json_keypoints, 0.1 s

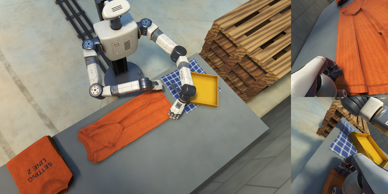R 508 86 819, 0 1 -100, -4 100 1, 36, tips 15 21 124, 21 72 125, 4 72 125, -13 73 122, -27 75 109. L 723 110 818, 0 0 -100, -46 89 0, 36, tips 15 -22 125, 21 -72 125, 4 -73 125, -12 -73 122, -28 -75 109. Base. Camera 991 -267 2006, -35 20 -91, 45 89 2
{"right": {"points": [507.8, 85.5, 939.4, 509.1, 58.0, 819.2, 506.7, 114.2, 819.5], "thumb": [15.2, 21.1, 124.0], "index": [20.9, 72.3, 125.1], "middle": [3.9, 72.4, 125.1], "ring": [-12.6, 72.9, 121.8], "little": [-27.5, 74.9, 109.3]}, "left": {"points": [723.4, 110.7, 938.1, 710.1, 135.2, 818.1, 735.9, 85.7, 818.1], "thumb": [15.1, -21.6, 124.7], "index": [21.2, -72.1, 125.2], "middle": [3.5, -72.7, 124.9], "ring": [-12.3, -73.0, 121.8], "little": [-27.8, -75.0, 109.3]}, "base": [0.0, 0.0, 0.000]}

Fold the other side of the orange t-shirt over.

{"right": {"points": [507.8, 85.5, 935.8, 509.1, 57.9, 815.7, 506.7, 114.3, 816.0], "thumb": [15.3, 21.1, 125.0], "index": [20.9, 72.3, 124.8], "middle": [3.9, 72.7, 124.9], "ring": [-12.6, 72.8, 121.9], "little": [-27.4, 74.7, 109.3]}, "left": {"points": [723.5, 110.6, 935.6, 710.0, 135.3, 815.6, 735.9, 85.6, 815.6], "thumb": [15.3, -21.3, 123.9], "index": [21.2, -72.7, 125.0], "middle": [4.5, -72.6, 125.8], "ring": [-12.4, -72.9, 121.8], "little": [-27.6, -74.4, 109.3]}}
